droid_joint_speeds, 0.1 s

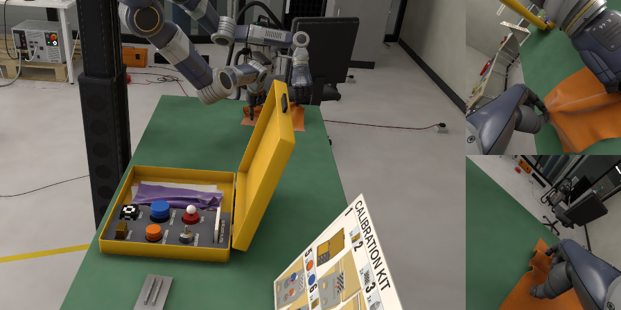R joints -30 46 -54 45 54 -45 -38, 378 268 15, 7 0 -100, -4 100 0, 43, tips 15 8 126, 15 87 126, 6 44 72, -10 41 63, -22 40 57. L joints 44 53 -63 51 84 -80 -96, 552 264 76, 11 0 -99, -4 100 -1, 0, tips 14 -45 122, 17 -54 124, 7 -45 63, -10 -43 56, -22 -42 51. Torso joints 664. Base. Camera 424 -1389 771, -6 86 -50, 99 10 6

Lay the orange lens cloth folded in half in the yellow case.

[0.00, 0.00, 0.00, 0.00, 0.00, 0.00, 0.00, 0.91, 0.002, 0.060, -0.019, 0.003, -0.061, -0.018, 0.000, 0.000, -0.012, 0.000, 0.000, -0.013, 0.000, 0.000, 0.000, 0.00, 0.00, 0.00, 0.00, 0.00, 0.00, 0.00, 1.00, 0.000, 0.000, 0.000, 0.000, 0.000, 0.000, 0.000, 0.000, 0.000, 0.000, 0.000, 0.000, 0.000, 0.000, 0.000, 0.000, 0.000, 0.000, 0.00]
